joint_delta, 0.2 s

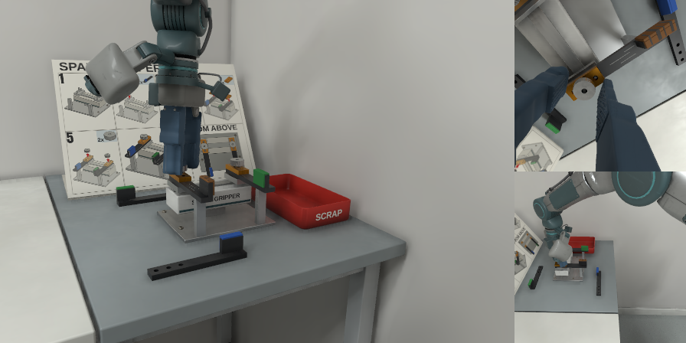R joints 29 64 59 2 63 -78, 643 -330 102, -8 8 -99, -74 66 11, 40. Torso joints 301. Base. Camera -23 -195 280, 89 -38 -26, -39 -92 3

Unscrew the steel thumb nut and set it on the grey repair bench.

R503497507535483759500 B500500500
